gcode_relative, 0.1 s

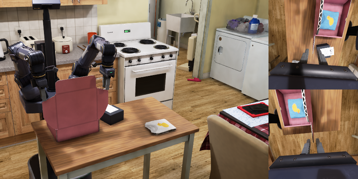R 595 -199 297, 0 9 -100, 100 0 0, 20. L 592 167 296, 0 -8 -100, -100 -1 0, 31. Base. Camera 2041 -494 943, -79 47 -38, 50 87 3

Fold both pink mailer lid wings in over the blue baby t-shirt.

T1 G91 G1 X0.1 Y1.1 Z-7.9 A0.0 B0.0 C0.0 S18.1
T2 G91 G1 X0.0 Y-1.2 Z-7.6 A-0.1 B0.1 C0.0 S26.8
